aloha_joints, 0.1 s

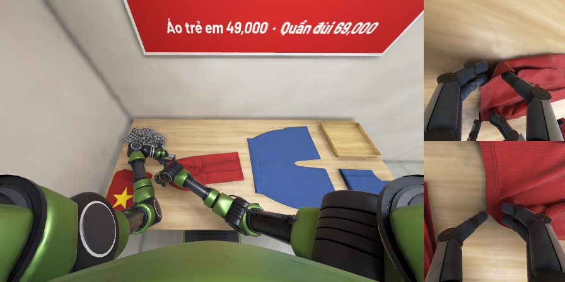R joints -58 14 79 23 -58 131, 356 256 833, 14 3 -99, 13 -99 -1, 22, tips 0 -20 146, 12 19 147, -12 19 147. L joints 26 7 82 59 -105 80, 486 267 832, 5 -34 -94, 13 -93 34, 22, tips 0 20 146, 12 -19 147, -12 -19 147. Torso joints 686. Base. Head 0 57. Camera 103 2 1678, 54 0 -84, 0 -100 0
[0.453, 0.129, 1.428, 1.023, -1.832, 1.398, 0.17, 0.000, 0.020, 0.146, 0.012, -0.019, 0.147, -0.012, -0.019, 0.147, -1.009, 0.249, 1.376, 0.400, -1.016, 2.286, 0.17, 0.000, -0.020, 0.146, 0.012, 0.019, 0.147, -0.012, 0.019, 0.147, 0.686, 0.000, 0.000, 0.000, 0.000, 1.001]

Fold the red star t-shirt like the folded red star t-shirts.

[0.451, 0.130, 1.446, 1.018, -1.845, 1.408, 0.17, 0.000, 0.020, 0.146, 0.012, -0.019, 0.146, -0.012, -0.019, 0.147, -1.005, 0.244, 1.399, 0.410, -1.032, 2.279, 0.17, 0.000, -0.020, 0.146, 0.012, 0.019, 0.147, -0.012, 0.019, 0.147, 0.686, 0.000, 0.000, 0.000, 0.000, 1.001]
